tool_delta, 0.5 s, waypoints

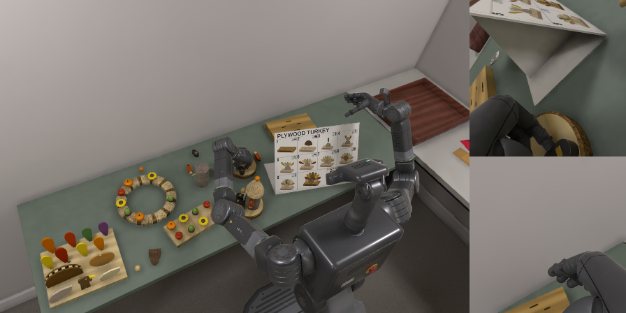R 563 1039 1227, -81 57 16, 19 0 98, 96, tips 15 -12 123, 21 106 124, 4 106 125, -13 107 122, -28 104 102. L 131 1332 1094, -4 98 18, -96 1 -27, 6, tips 15 -31 124, 16 -60 125, 7 -45 63, -10 -43 56, -22 -42 51. Base. Camera 1374, 6 75 66, 100 -7 0

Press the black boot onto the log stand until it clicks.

R500503503500500500500t500500500r500500500 L500500493499502500494t501489497i502511497m500500500r500500500l500500500 B500500500
